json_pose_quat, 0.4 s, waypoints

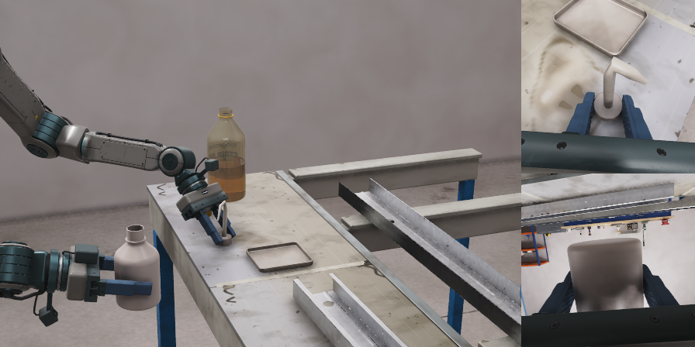R 743 -36 1120, 78 60 -18, -61 79 0, 71. L 607 495 953, 68 -18 -71, -26 -97 0, 32. Camera 1484 -1106 1771, -41 84 -34, 90 44 0
{"right": {"position": [0.743, -0.036, 1.120], "rotation": [0.608, -0.248, 0.725, 0.207], "gripper": 0.071}, "left": {"position": [0.607, 0.495, 0.953], "rotation": [0.049, 0.916, -0.122, 0.379], "gripper": 0.032}}

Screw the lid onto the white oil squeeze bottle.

{"right": {"rotation": [0.609, -0.248, 0.725, 0.207], "gripper": 0.061}, "left": {"position": [0.610, 0.479, 0.988], "rotation": [0.056, 0.914, -0.138, 0.377], "gripper": 0.023}}
